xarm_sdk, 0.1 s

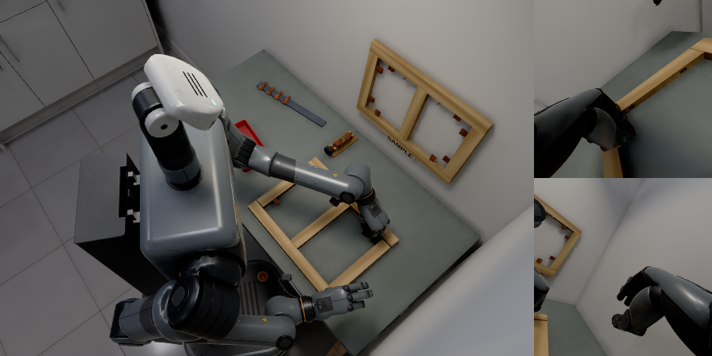R 401 -162 152, 81 14 -57, 59 -16 80, 25, tips 17 26 124, 25 67 124, 6 68 124, -13 40 67. L 506 41 26, 0 -1 -100, -52 86 -1, 0, tips 17 -39 123, 24 -53 124, 6 -56 124, -13 -42 57. Base. Camera 170 -385 1226, 4 49 -87, 99 -16 -5
right.set_servo_cartesian([400.7, -162.0, 151.6, 125.5, -12.2, 91.4])
right.set_gripper_position(222)
right.move_thumb(16.7, 25.9, 123.5)
right.move_index(25.4, 67.4, 124.3)
right.move_middle(5.6, 67.5, 124.2)
right.move_ring(-13.1, 40.3, 66.9)
left.set_servo_cartesian([505.7, 40.9, 25.8, -179.6, -0.5, -148.9])
left.set_gripper_position(0)
left.move_thumb(16.7, -38.6, 122.7)
left.move_index(24.0, -53.1, 124.3)
left.move_middle(5.6, -56.1, 124.1)
left.move_ring(-13.5, -42.2, 57.0)
base.move(0.0, 0.0, 0.0)

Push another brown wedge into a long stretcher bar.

right.set_servo_cartesian([400.4, -161.8, 151.9, 125.5, -12.2, 91.4])
right.set_gripper_position(221)
right.move_thumb(16.9, 25.6, 123.3)
right.move_index(25.2, 67.6, 124.4)
right.move_middle(5.6, 67.6, 124.2)
right.move_ring(-13.1, 40.3, 67.0)
left.set_servo_cartesian([507.8, 42.7, 25.7, -179.7, -1.0, -148.3])
left.move_thumb(17.8, -45.4, 120.6)
left.move_index(24.2, -50.2, 123.7)
left.move_middle(5.6, -53.2, 122.9)
left.move_ring(-13.3, -41.5, 57.7)
